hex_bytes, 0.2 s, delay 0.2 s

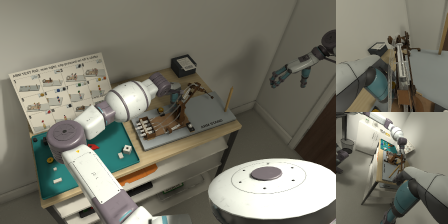R 605 792 903, -1 100 0, -100 -1 -1, 119, tips 21 -14 152, 30 130 154, 6 130 155. L 79 952 913, 19 98 -5, -26 0 -97, 26, tips 22 -32 153, 34 -78 154, 9 -79 154. Base. Camera 1015, 3 75 67, 100 -4 0

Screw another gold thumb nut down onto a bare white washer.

8008008008008008000008008008008008008008008008008067FC80476780AAE6FBD8097AE7DE7FE82B7E480082D7E4800800800
